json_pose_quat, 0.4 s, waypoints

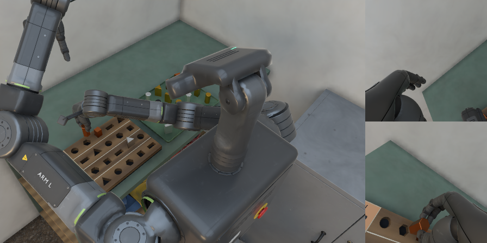R 547 34 116, 0 -1 -100, 100 -8 0, 16, tips 15 32 124, 24 64 125, 6 62 125, -10 43 56, -22 42 51. L 566 52 454, 0 0 -100, -100 0 0, 96, tips 15 12 123, 21 -106 124, 4 -106 125, -13 -107 122, -28 -104 102. Base. Camera -172 323 992, 44 -49 -75, -69 -72 7
{"right": {"position": [0.547, 0.034, 0.116], "rotation": [0.001, 0.734, 0.679, -0.003], "gripper": 0.016, "thumb": [0.015, 0.032, 0.124], "index": [0.024, 0.064, 0.125], "middle": [0.006, 0.062, 0.125], "ring": [-0.010, 0.043, 0.056], "little": [-0.022, 0.042, 0.051]}, "left": {"position": [0.566, 0.052, 0.454], "rotation": [0.001, 0.707, -0.707, 0.000], "gripper": 0.096, "thumb": [0.015, 0.012, 0.123], "index": [0.021, -0.106, 0.124], "middle": [0.004, -0.106, 0.125], "ring": [-0.013, -0.107, 0.122], "little": [-0.028, -0.104, 0.102]}, "base": [0.000, 0.000, 0.000]}

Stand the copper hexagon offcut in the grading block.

{"right": {"position": [0.550, 0.042, 0.112], "rotation": [0.003, 0.731, 0.682, -0.001], "gripper": 0.001, "thumb": [0.016, 0.046, 0.120], "index": [0.022, 0.055, 0.122], "middle": [0.006, 0.057, 0.122], "ring": [-0.011, 0.043, 0.055], "little": [-0.021, 0.041, 0.052]}, "left": {"position": [0.565, 0.051, 0.454], "rotation": [0.000, 0.707, -0.707, 0.000]}}
